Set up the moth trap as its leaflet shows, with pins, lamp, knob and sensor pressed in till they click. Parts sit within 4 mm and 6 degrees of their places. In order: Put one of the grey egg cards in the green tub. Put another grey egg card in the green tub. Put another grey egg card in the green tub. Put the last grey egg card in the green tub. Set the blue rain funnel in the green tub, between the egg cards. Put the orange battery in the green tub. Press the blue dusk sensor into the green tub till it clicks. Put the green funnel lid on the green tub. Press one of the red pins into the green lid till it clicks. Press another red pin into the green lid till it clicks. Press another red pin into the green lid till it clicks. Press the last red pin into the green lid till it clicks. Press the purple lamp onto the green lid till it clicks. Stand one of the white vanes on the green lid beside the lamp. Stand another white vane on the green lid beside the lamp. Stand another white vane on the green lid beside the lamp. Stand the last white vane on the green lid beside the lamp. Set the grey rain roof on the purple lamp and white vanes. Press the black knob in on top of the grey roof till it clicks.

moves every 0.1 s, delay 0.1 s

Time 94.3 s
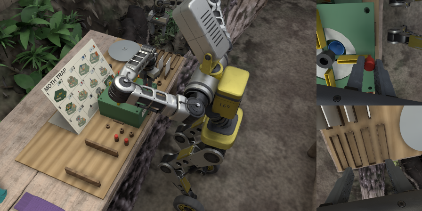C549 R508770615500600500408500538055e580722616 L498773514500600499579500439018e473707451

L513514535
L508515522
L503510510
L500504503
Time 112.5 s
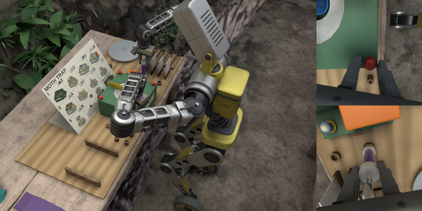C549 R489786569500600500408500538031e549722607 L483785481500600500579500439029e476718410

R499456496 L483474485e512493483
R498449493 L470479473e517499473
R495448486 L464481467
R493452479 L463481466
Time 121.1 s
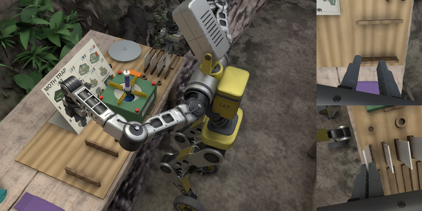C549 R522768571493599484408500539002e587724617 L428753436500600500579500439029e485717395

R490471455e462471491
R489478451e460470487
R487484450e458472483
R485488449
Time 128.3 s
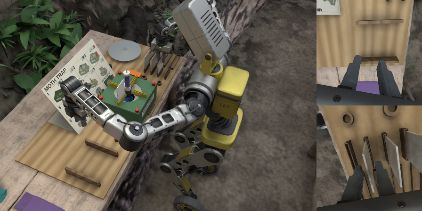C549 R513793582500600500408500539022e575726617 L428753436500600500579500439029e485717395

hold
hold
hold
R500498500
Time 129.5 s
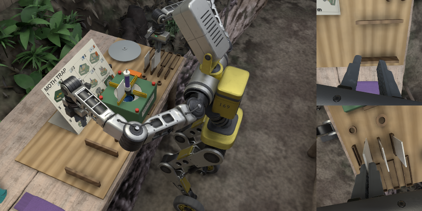C549 R505769574501600500414501551002e566715612 L428753436500600500579500439029e485717395

R480484478500518500500
R480486478500518501500
R479487478500518501500
R479488478500518500500
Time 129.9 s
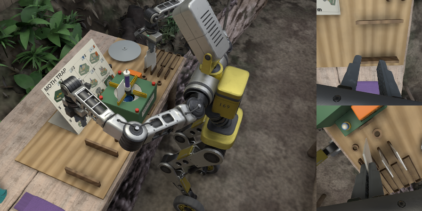C549 R496762565500600500431500573002e555709606 L428753436500600500579500439029e485717395

R480489477500517500500
R480489477500517500500
R480489478500518501500
R479490478500518501500
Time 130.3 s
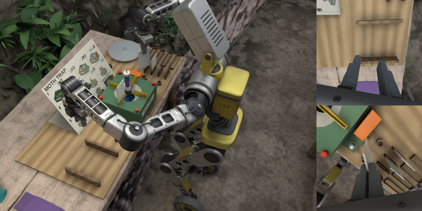C549 R487757555500600500453500588002e545704598 L428753436500600500579500439029e485717395

R479490478500517500500
R480490478500517500500e482489475
R480491477500518500500
R480491478500518501500
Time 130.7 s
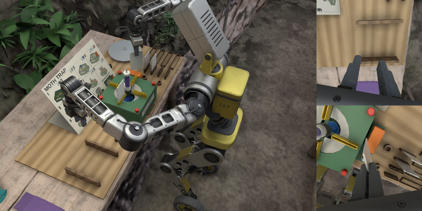C549 R478753545501600500479500598002e536700587 L428753436500600500579500439029e485716395

R480492478500518501500
R479493478500517500500
R479494477500517500500
R479495478500518500500
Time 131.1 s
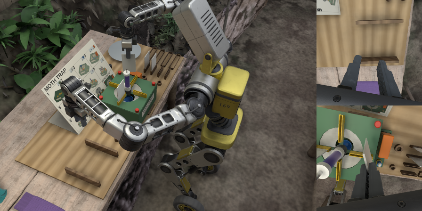C549 R468750536501600500505500600002e528699575 L428753436500600500579500439029e485717395

R480496478500518501500
R480498478500517501500
R479501477500516500500
R480505478500515500500
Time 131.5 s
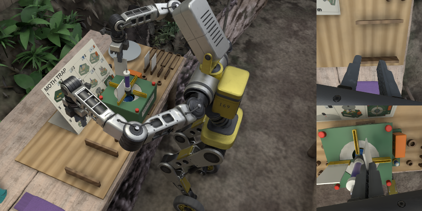C549 R459749526501600500531500595002e521701561 L428753436500600500579500439029e485717395

R485512483500509501500
R490517489
R495512495500500500500
hold
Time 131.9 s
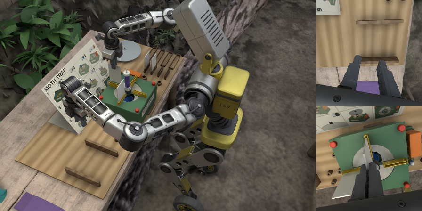C549 R454755521500600500539500592002e518705554 L428753436500600500579500439029e485717395

hold
hold
R500504501
R500510501
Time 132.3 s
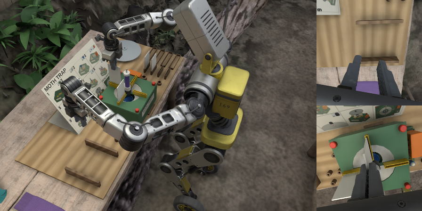C549 R454755521500600500539500592002e518705555 L428753436500600500579500439029e485717395

R500513501
R500514500
R500514500
R500513501
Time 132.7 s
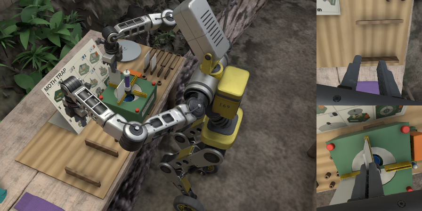C549 R454761521500600500539500592002e517707556 L428753436500600500579500439029e485717395

R500508501
hold
hold
R500500500500500500512
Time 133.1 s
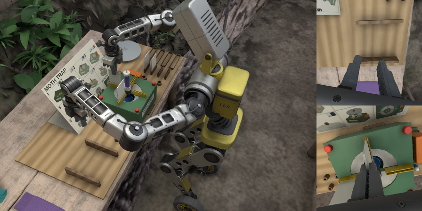C549 R454763522500600500539500592002e517708557 L428753436500600500579500439029e485717395

hold
hold
hold
R501498499
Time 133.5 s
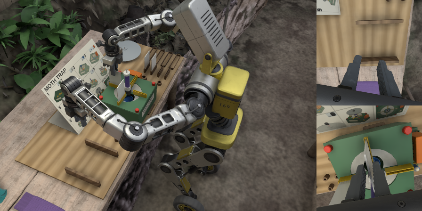C549 R454763522500600500539500592014e517708557 L428753436500600500579500439029e485717395

R501487500
R501477501
R506479509500498500500
R512488517500494500500
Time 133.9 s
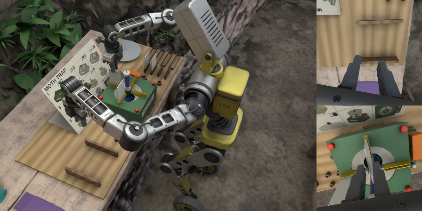C549 R455756523500600500537500593014e518705558 L428753436500600500579500439029e485717395

R515497523500489500500
R516503524500485500500e513493530
R517507524500483500500e513495530
R517509524500482500500
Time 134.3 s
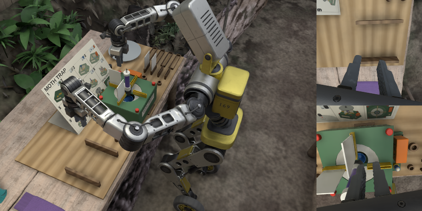C549 R462757533500600500518500598014e524702571 L428753436500600500579500439029e485717395

R517509524500482499500
R517510523500482499503
R517511523500482500500
R517511524500482500500
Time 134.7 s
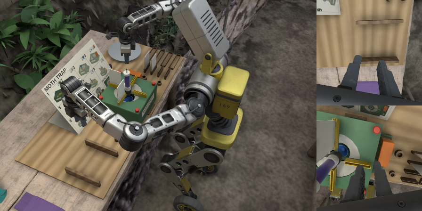C549 R470761543500600500490500599017e531703583 L428753436500600500579500439029e485717395

R516512524500482500500
R516512523500483500503
R517512524500483499500
R517512524500482499500
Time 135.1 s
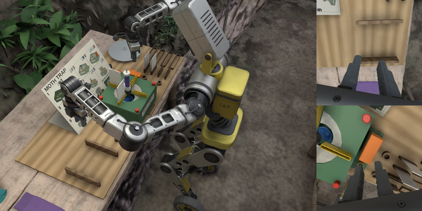C549 R478766553500600500464500593020e538707593 L428753436500600500579500439029e485717395

R517512524500482500500
R517513524500482500500
R517513524500483500500e519506517
R516512524501483500503
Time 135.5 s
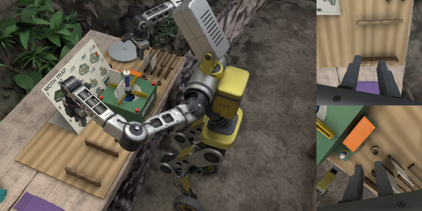C549 R486772563500600500440500580020e547711602 L428753436500600500579500439029e485717395

R516511523501482500500
R517513524500482499500
R517513524500482499500
R517512524500482500500
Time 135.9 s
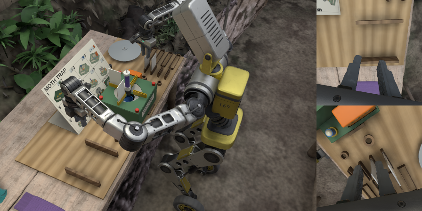C549 R493777574500600500420500561023e556715609 L428753436500600500579500439029e485717395

R517512523500483500500
R516513523500484500500
R515512522500488500500
R513510519500493500500
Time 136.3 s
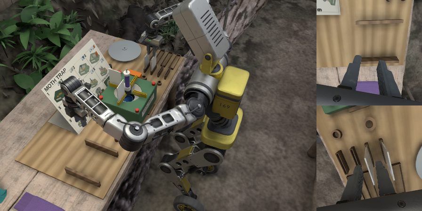C549 R501783583500600500409500541023e566720614 L428753436500600500579500439029e485717395

R508506511
hold
hold
R500499500
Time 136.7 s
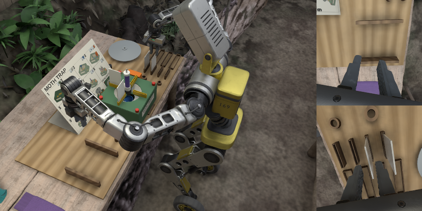C549 R503784586500600500408500538023e569721615 L428753436500600500579500439029e485717395

hold
hold
R500510500
R500519501
R500522501e497504500
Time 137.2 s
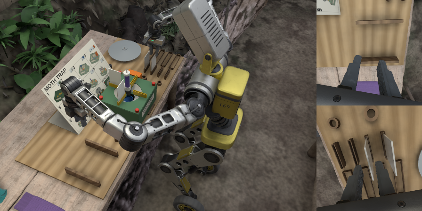C549 R503788586500600500408500539023e569723615 L428753436500600500579500439029e485717395

R500518500
R500510500 L500500500
R500504500
hold
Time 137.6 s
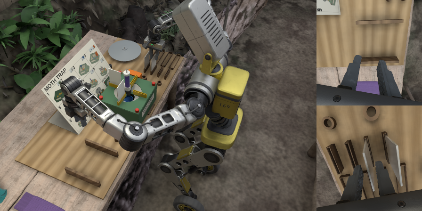C549 R503793586500600500408500539023e568724615 L428753436500600500579500439029e485717395

hold
R500500500500500500477
hold
hold
hold
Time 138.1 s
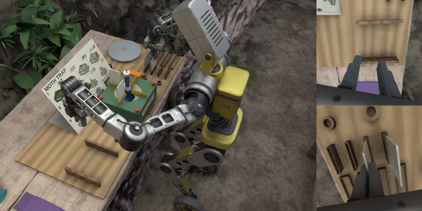C549 R503793586500600500408500539002e568724615 L428753436500600500579500439029e485717395

R500497500
R500485500
R500471499
R500462497
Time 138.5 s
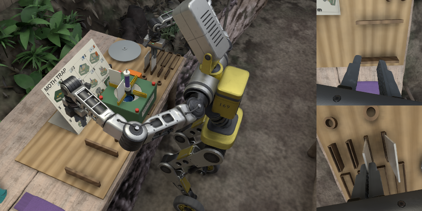C549 R503787586500600500408500539002e569722615 L428753436500600500579500439029e485717395

R499461494500499499500
R497468484500495499500
R495476475500490500500
R494482471500486500500e484486491
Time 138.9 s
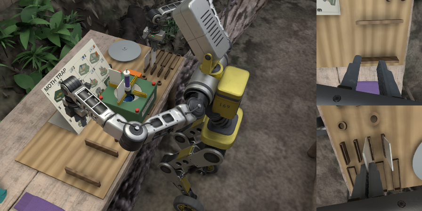C549 R501773580500600500405500531002e566716613 L428753436500600500579500439029e485717395

R495485471500484500500e483487490
R495487472500483500500e483490490
R495488472500482500500e483492490
R495489472500482500500e483492489
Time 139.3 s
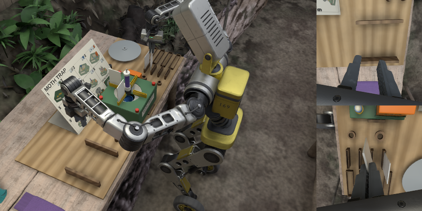C549 R499767567500600500400500506002e558711608 L428753436500600500579500439029e485717395

R495489472500482500500e483492488
R494489472499482500500e482492487
R494489472499483500500
R495489472500483500500
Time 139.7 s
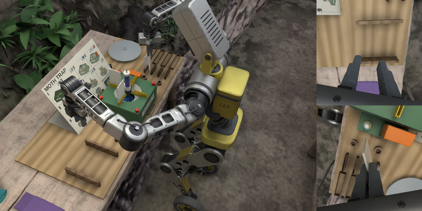C549 R496762555500600500402500479002e550708603 L428753436500600500579500439029e485716395

R495490472500482500500
R495490472500482500500
R495490472500483500500
R495490472500483500500
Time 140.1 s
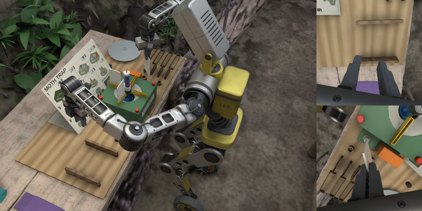C549 R493757543500600500411500454002e542705596 L428753436500600500579500439029e485716395

R495491472499482500500
R495492472499482500500
R495492472500482500500e486494479
R495492472500483500500e486493477
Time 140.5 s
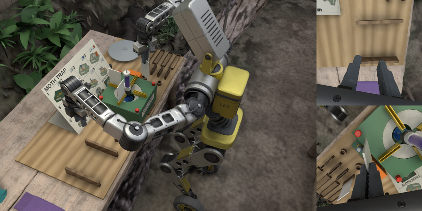C549 R491753531501600500427500431002e534704588 L428753436500600500579500439029e485717395

R495492472500483501500
R495494472500482501500
R495496472500482500500
R494498472500483500500
